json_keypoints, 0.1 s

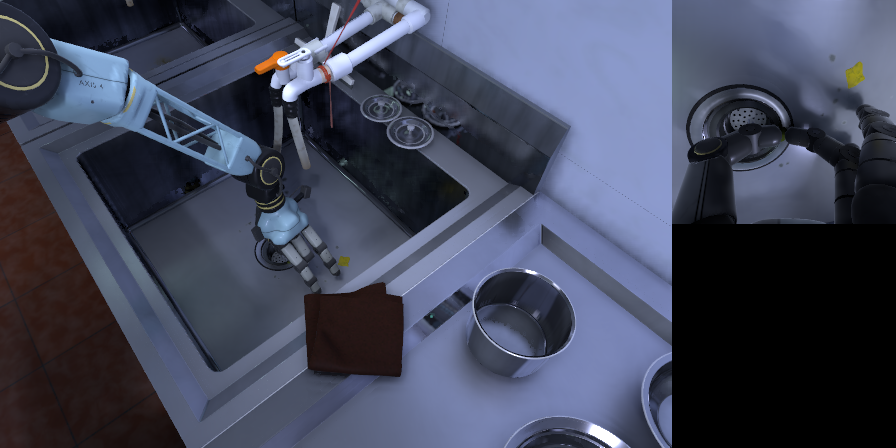R 749 267 3, 4 -23 -97, 16 -96 23, 3, tips 0 -15 157, 30 101 173, 0 11 159, -30 101 173. Camera 477 -278 945, 35 48 -80, 79 -62 -3
{"arm": {"points": [743.6, 294.4, 119.7, 747.0, 277.8, 0.4, 750.7, 255.8, 5.7], "thumb": [0.0, -15.0, 156.9], "index": [30.3, 101.4, 173.3], "middle": [0.0, 11.3, 159.0], "ring": [-30.3, 100.8, 173.5]}}

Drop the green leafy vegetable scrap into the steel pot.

{"arm": {"points": [744.5, 290.2, 122.3, 748.1, 272.3, 3.3, 751.4, 253.1, 8.0], "thumb": [0.0, -12.1, 156.0], "index": [30.3, 100.7, 173.4], "middle": [0.0, 8.3, 157.1], "ring": [-30.3, 100.2, 173.5]}}
